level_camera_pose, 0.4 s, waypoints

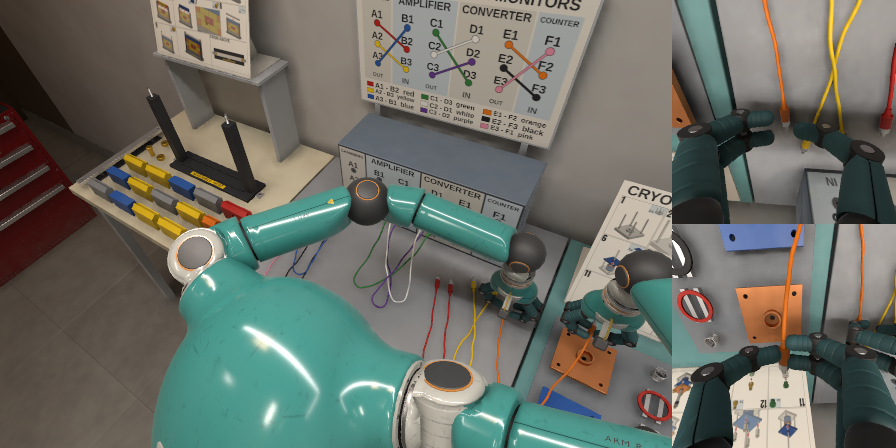R 413 754 359, 6 99 10, -83 -1 56, 4, tips 0 -11 129, 12 9 130, -12 10 130. L 304 833 465, 10 99 8, -83 4 56, 18, tips 0 18 129, 12 -17 130, -12 -17 130. Base. Camera 868, -7 74 67, 100 10 0
R603688340506599510417499556004t500500500i500500500m500500500 L576708366510599508417504556018t500500500i500500500m500500500 B500500500

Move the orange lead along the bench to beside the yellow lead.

R585695353501599514416493554000t500512492i500490495m500489494 L556702379507599510417500555018
